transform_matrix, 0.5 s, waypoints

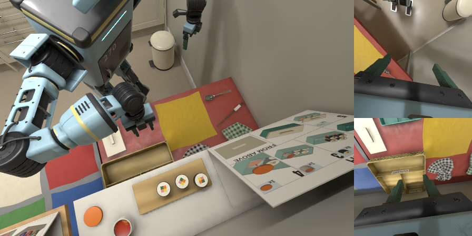R 404 -289 289, 20 -15 -97, 61 79 0, 52. L 358 267 232, 0 -2 -100, 1 100 -2, 110. Base. Camera 578 -406 964, -11 31 -94, 90 44 4
right matrix: -0.765 0.611 0.204 0.404 0.591 0.791 -0.155 -0.289 -0.256 0.002 -0.967 0.289; gripper: 0.052
left matrix: -1.000 0.008 0.002 0.358 0.008 1.000 -0.015 0.267 -0.002 -0.015 -1.000 0.232; gripper: 0.110
base: 0.000 0.000 0.000

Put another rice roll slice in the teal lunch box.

right matrix: -0.835 0.501 0.228 0.479 0.484 0.865 -0.131 -0.384 -0.262 0.001 -0.965 0.437
